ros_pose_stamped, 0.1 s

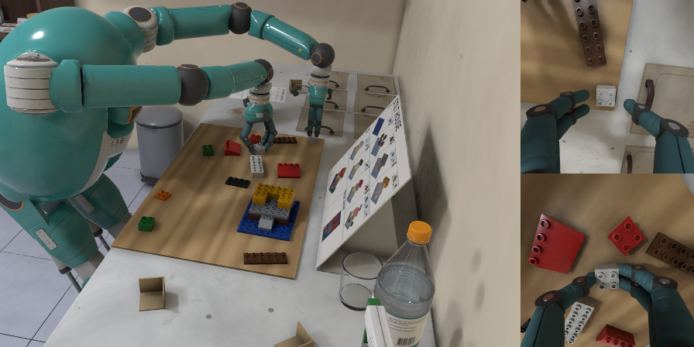R 445 242 26, 1 -1 -100, 68 74 0, 26, tips 0 -22 144, 12 21 146, -12 21 146. L 595 373 53, -1 1 -100, -11 99 1, 48, tips 0 32 145, 12 -33 146, -12 -33 146. Base. Camera 738 -1040 739, -18 83 -52, 97 24 4
right_pose: {position: {x: 0.4449, y: 0.2418, z: 0.0263}, orientation: {x: 0.362, y: 0.932, z: 0.000, w: 0.007}}
right_gripper: {position: 0.0259}
right_thumb: {thumb_x: 0.0000, thumb_y: -0.0217, thumb_z: 0.1444}
right_index: {index_x: 0.0115, index_y: 0.0213, index_z: 0.1455}
right_middle: {middle_x: -0.0115, middle_y: 0.0213, middle_z: 0.1460}
left_pose: {position: {x: 0.5946, y: 0.3728, z: 0.0531}, orientation: {x: 0.053, y: -0.999, z: -0.006, w: 0.004}}
left_gripper: {position: 0.0481}
left_thumb: {thumb_x: 0.0000, thumb_y: 0.0322, thumb_z: 0.1447}
left_index: {index_x: 0.0115, index_y: -0.0331, index_z: 0.1461}
left_middle: {middle_x: -0.0115, middle_y: -0.0330, middle_z: 0.1459}
base: {forward: 0.0000, left: 0.0000, turn_left: 0.000}

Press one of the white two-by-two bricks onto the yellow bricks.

right_pose: {position: {x: 0.4446, y: 0.2419, z: 0.0265}, orientation: {x: 0.362, y: 0.932, z: 0.000, w: 0.007}}
right_gripper: {position: 0.0109}
right_thumb: {thumb_x: 0.0000, thumb_y: 0.0058, thumb_z: 0.1318}
right_index: {index_x: 0.0115, index_y: 0.0004, index_z: 0.1378}
right_middle: {middle_x: -0.0115, middle_y: -0.0008, middle_z: 0.1381}
left_pose: {position: {x: 0.5945, y: 0.3728, z: 0.0531}, orientation: {x: 0.053, y: -0.999, z: -0.006, w: 0.004}}
left_gripper: {position: 0.0488}
left_thumb: {thumb_x: 0.0000, thumb_y: 0.0353, thumb_z: 0.1451}
left_index: {index_x: 0.0115, index_y: -0.0336, index_z: 0.1466}
left_middle: {middle_x: -0.0115, middle_y: -0.0335, middle_z: 0.1464}
base: {forward: 0.0001, left: 0.0001, turn_left: 0.000}
